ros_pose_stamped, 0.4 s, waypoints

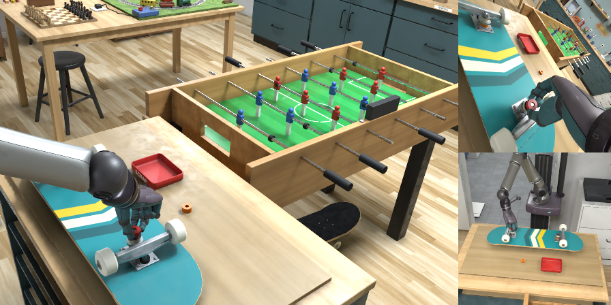R 501 -135 112, -1 -2 -100, 80 60 -2, 16, tips 14 30 124, 24 61 125, 6 60 125, -10 43 56, -22 42 51. Camera 196 -854 774, 51 69 -52, 82 -57 6
pose: {position: {x: 0.5008, y: -0.1354, z: 0.1116}, orientation: {x: 0.445, y: 0.896, z: -0.009, w: 0.000}}
gripper: {position: 0.0162}
thumb: {thumb_x: 0.0140, thumb_y: 0.0295, thumb_z: 0.1238}
index: {index_x: 0.0243, index_y: 0.0614, index_z: 0.1247}
middle: {middle_x: 0.0057, middle_y: 0.0601, middle_z: 0.1249}
ring: {ring_x: -0.0100, ring_y: 0.0432, ring_z: 0.0556}
little: {little_x: -0.0218, little_y: 0.0422, little_z: 0.0509}

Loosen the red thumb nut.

pose: {position: {x: 0.5008, y: -0.1358, z: 0.1121}, orientation: {x: -0.068, y: 0.998, z: 0.000, w: -0.002}}
gripper: {position: 0.0013}
thumb: {thumb_x: 0.0156, thumb_y: 0.0530, thumb_z: 0.1157}
index: {index_x: 0.0221, index_y: 0.0492, index_z: 0.1203}
middle: {middle_x: 0.0058, middle_y: 0.0484, middle_z: 0.1199}
ring: {ring_x: -0.0101, ring_y: 0.0434, ring_z: 0.0554}
little: {little_x: -0.0215, little_y: 0.0422, little_z: 0.0509}
